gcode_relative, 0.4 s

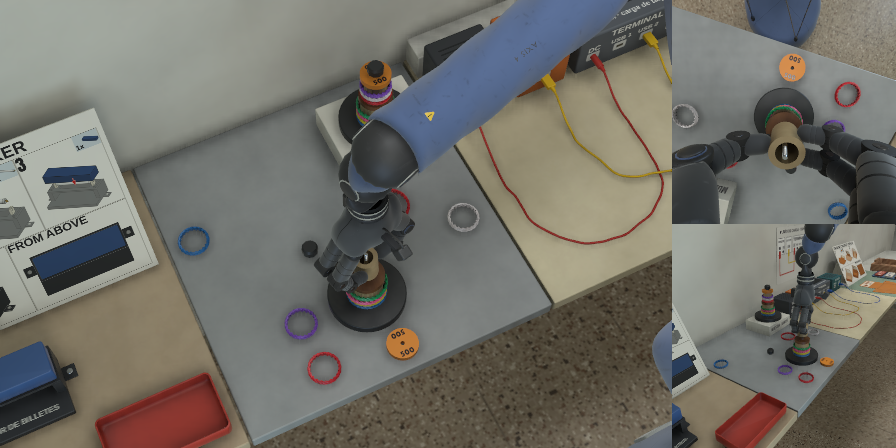R 631 43 119, 0 1 -100, 0 100 1, 28, tips 0 -25 158, 15 24 160, -15 26 160. Base. Camera 46 493 1584, 40 -27 -88, -61 -79 -3

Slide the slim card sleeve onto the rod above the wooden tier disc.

G91 G1 X4.4 Y-2.6 Z-5.7 A2.6 B5.2 C0.1 S13.2
